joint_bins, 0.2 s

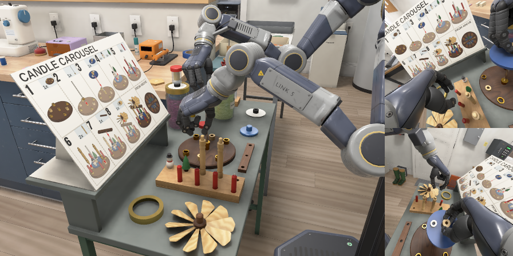R joints -17 47 6 66 37 -97 -38, 530 43 1029, -25 17 -95, 43 90 5, 13, tips 16 29 124, 24 58 125, 6 56 125, -10 43 56, -22 42 51. L joints 63 40 -72 104 32 -76 27, 512 231 993, 0 -14 -99, -100 -4 0, 19, tips 15 -30 124, 24 -64 125, 6 -64 125, -10 -40 66, -22 -39 59. Torso joints 681. Base. Camera 350 927 1380, 22 -85 -47, -97 -23 -2

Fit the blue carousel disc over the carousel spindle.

128 125 128 127 128 131 126 0 128 128 128 128 128 128 128 128 128 128 128 128 128 128 128 128 128 128 128 128 128 128 51 128 128 128 128 128 128 128 128 128 128 128 128 128 128 128 128 128 128 128
